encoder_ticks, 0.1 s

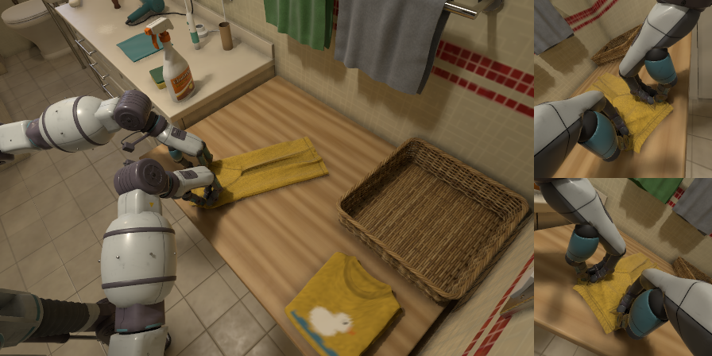R joints 26 16 -54 116 -7 -89 52, 497 79 21, 0 0 -100, 100 6 0, 0, tips 23 53 150, 30 71 153, 7 67 151. L joints 14 39 -20 117 42 -64 -5, 530 197 21, -1 -1 -100, -80 61 0, 0, tips 23 -54 150, 30 -72 153, 6 -68 152. Torso joints 550. Base. Camera 404 -467 771, 30 53 -79, 82 -57 -7
2349,2227,1438,3366,1964,1039,2640,0,23,53,150,30,71,153,7,67,151,2206,2491,1815,3377,2525,1316,1990,0,23,-54,150,30,-72,153,6,-68,152,550,0,0,2048

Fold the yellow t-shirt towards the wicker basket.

2350,2226,1440,3361,1965,1040,2639,0,25,76,140,29,51,145,6,63,150,2210,2489,1813,3373,2524,1315,1989,0,25,-76,140,29,-54,146,6,-63,150,549,0,0,2048
